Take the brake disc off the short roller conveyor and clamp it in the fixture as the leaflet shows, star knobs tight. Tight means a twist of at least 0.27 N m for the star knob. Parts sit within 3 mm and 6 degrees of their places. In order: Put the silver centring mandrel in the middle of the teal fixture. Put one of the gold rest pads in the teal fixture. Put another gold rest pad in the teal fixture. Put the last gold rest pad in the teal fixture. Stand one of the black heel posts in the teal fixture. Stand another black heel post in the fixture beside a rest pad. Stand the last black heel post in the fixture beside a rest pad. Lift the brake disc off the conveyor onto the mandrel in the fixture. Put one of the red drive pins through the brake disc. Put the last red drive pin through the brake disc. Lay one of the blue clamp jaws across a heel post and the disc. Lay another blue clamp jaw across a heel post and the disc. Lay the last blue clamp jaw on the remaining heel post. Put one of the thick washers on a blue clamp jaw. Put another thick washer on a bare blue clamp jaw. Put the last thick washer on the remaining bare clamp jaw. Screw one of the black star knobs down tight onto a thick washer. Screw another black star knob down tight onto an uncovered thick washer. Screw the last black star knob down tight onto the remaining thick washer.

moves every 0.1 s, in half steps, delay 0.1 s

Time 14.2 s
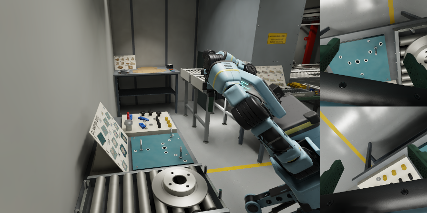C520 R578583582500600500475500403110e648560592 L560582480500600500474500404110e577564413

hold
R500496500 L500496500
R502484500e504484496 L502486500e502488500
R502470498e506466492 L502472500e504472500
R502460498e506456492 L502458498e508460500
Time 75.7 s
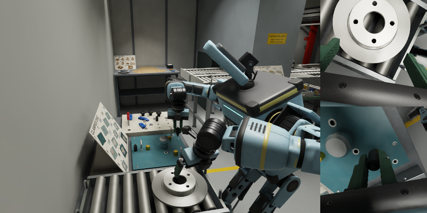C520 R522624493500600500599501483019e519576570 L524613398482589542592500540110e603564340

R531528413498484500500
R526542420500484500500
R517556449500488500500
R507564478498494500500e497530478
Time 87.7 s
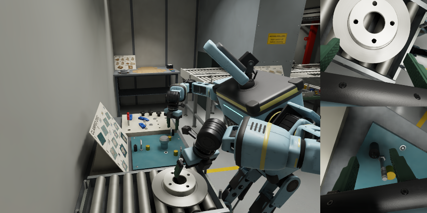C520 R517637543498600499579501438068e553587612 L524613398482589542592500540110e603564340

R497412472493476506540
R494440440491474506528e458480471
R491472412491474504500
R492492397491474504500
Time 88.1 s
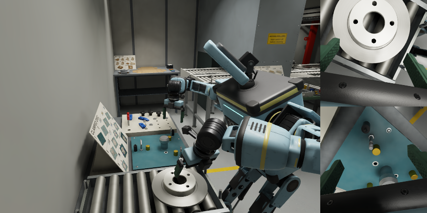C520 R516623533494600493588501452110e549584609 L524613398482589542592500540110e603564340

R493498393490474502500
R492500397488474503500
R493500395489474505500e442502430
R493500395488476503500e447498426
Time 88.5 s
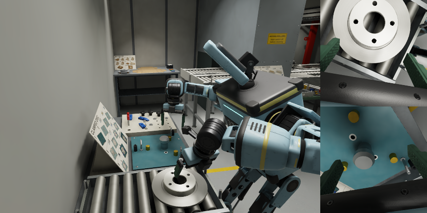C520 R514623507495598483596501473110e530584590 L524613398482589542592500540110e603564340

R493500393488474503500
R493502395488474503500
R495500394488474501500
R494500397488474501500
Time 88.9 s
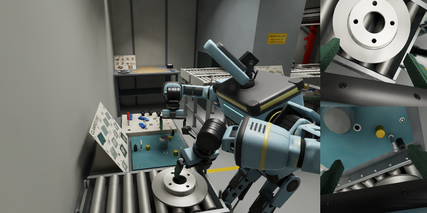C520 R513623486497597476600501491110e522585577 L524613398482589542592500540110e603563340

R494500397488476501500
R495500394488476501500e477504419
R496500396487474499500 L500502500
R496498396489474498500 L499514504
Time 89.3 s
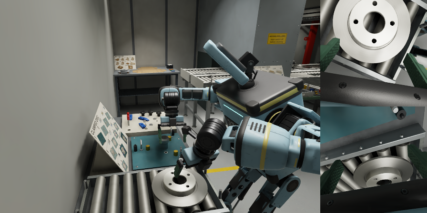C520 R512623462503594467599500511110e515587558 L524613398482589542592500540110e603564340

R496498396489474498500 L496526507
R496500396487474499500 L494538510
R495500402489476498500 L494540510
R497508417491480498500e509504426 L495540512
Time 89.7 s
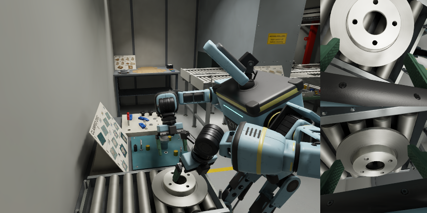C520 R511623439512591462595500531110e514590538 L523619400482589542592500540110e602565340

R497516437491484498500 L496538511
R497522462 L496532509
R498524484498498500500 L498524507
R497514497 L499510502
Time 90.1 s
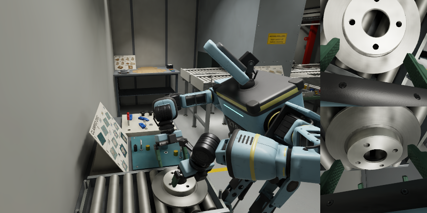C520 R511626427518590459592500540110e515592524 L522627402482589542592500540110e599567340

L500504500
R500500500
L500500500
R500502500 L500502500
R501514498500500498500 L497514505
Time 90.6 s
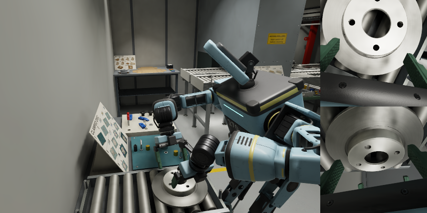C520 R510628427517590459592501540110e516593524 L522628402482589542592500540110e598567340

R501530494 L496528507
R501540494 L495538505
R500542498 L497542503e488508503
R500536500 L498534500e492504502
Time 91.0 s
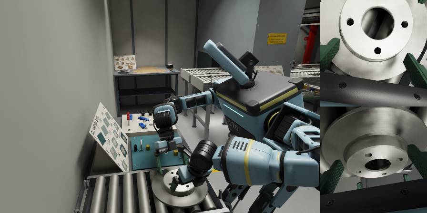C520 R510636426518589459592500540110e516597523 L521636404482589542592500540110e595569341

R500524502 L500524500
R500514500 L502516500
R500510498 L500510500
R502506493 L497504505
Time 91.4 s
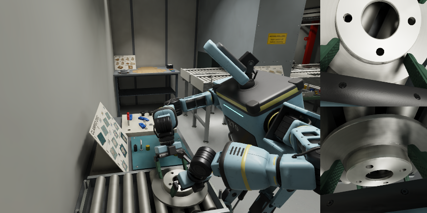C520 R510639426518589459592500540110e517599524 L521640404482589542592500540110e595570341

R505502488 L495502512
R507500486 L493500514
R505500486 L494500516
R508500484 L491500521
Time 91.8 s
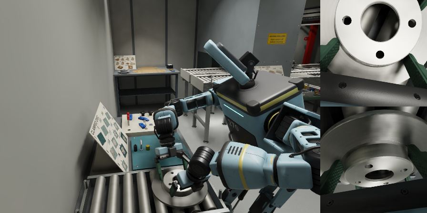C520 R511640425518590460592500540110e517600522 L521640405482589541592500540110e593570341

R509498479 L489498523
R509488479 L489488523
R511474479 L491474523505500503500
R514454480491500498500e496474493 L491454525
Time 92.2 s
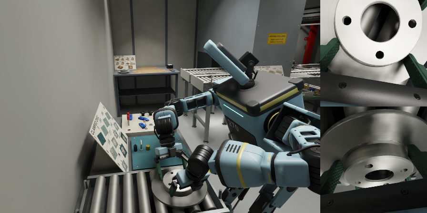C520 R511640425517591462592499540110e517599521 L520640405483590539591500540110e592570342

R514434482e495466497 L494434526
R517424492489504498500e496472507 L494426534507504504500
R514426505489508498500e493476522 L489428548507508504500
R507446529489510496500 L482450572508510506500e466474522
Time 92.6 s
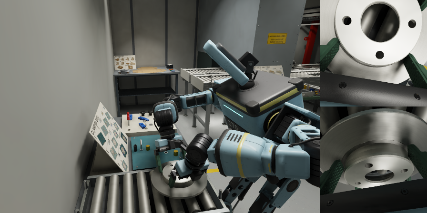C520 R511629426516591462592500539110e516593521 L520629406484591538592499539110e592566343

R504466552489510496500 L478470596510510506500e448474533
R503478565489512496500 L478480608509512504500
R503480565489512496500 L478482608509512504500
R505482563489512496500 L480484606510512506500
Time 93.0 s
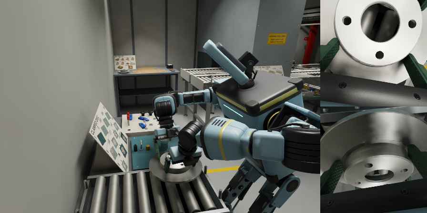C520 R509626443513591461595500531110e514591536 L516626422488591539595499531110e583560349

R503482563489512498500 L480484606510512506500
R501484564489510498500 L480482607510512506500e441490555
R501484566489510498500e513504581 L480484607510512506500e444488559
R501484566489512498500e519500580 L481482609510512506500e445492562
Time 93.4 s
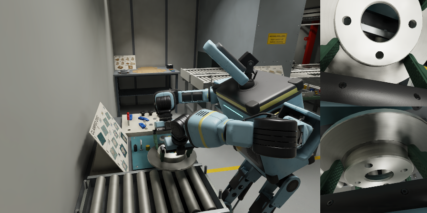C520 R507626461509591460597500523110e515593555 L513626440492591540597499523110e570558360

R501482564489512498500e524500576 L480482607510512506500e451498563
R499484564489510498500 L480482607511512504500
R499486564489510498500 L482484607511512504500
R499484564489510498500 L483482609510512506500
